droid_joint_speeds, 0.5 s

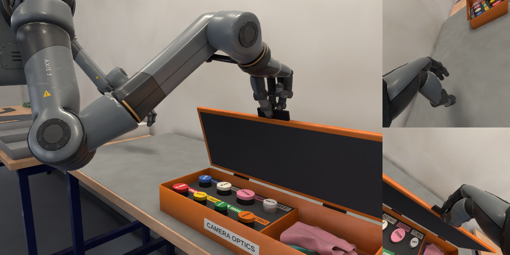R joints -12 27 39 127 50 -76 -13, 438 -512 290, 28 -1 -96, 96 -1 28, 3, tips 16 35 124, 24 55 125, 6 55 125, -13 41 58. L joints 85 68 -127 96 5 14 75, 557 188 143, 2 -3 -100, -51 86 -4, 54, tips 17 -11 123, 27 -82 125, 6 -82 125, -13 -40 67. Torso joints 821. Camera -159 -885 397, 67 71 -21, 73 -68 0

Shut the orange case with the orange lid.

[-0.30, -0.41, 0.21, 0.19, 0.29, 0.33, -0.43, 1.00, 0.000, 0.000, 0.000, 0.000, 0.000, 0.000, 0.000, 0.000, 0.000, 0.000, 0.000, 0.000, 0.00, 0.00, 0.00, 0.00, 0.00, 0.00, 0.00, 0.43, 0.000, 0.000, 0.000, 0.000, 0.000, 0.000, 0.000, 0.000, 0.000, 0.000, 0.000, 0.000, 0.000]
